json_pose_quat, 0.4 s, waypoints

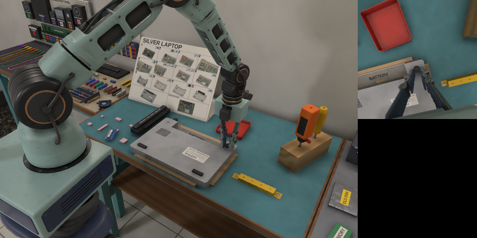R 505 -251 50, 0 0 -100, -12 -99 0, 19. Base. Camera -277 -503 709, 72 41 -56, 49 -87 -2
{"arm": {"position": [0.505, -0.251, 0.050], "rotation": [0.000, 0.998, -0.059, 0.000], "gripper": 0.019}, "base": [0.000, 0.000, 0.000]}

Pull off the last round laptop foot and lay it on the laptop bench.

{"arm": {"position": [0.504, -0.250, 0.051], "rotation": [0.001, 0.997, -0.059, 0.052], "gripper": 0.000}}
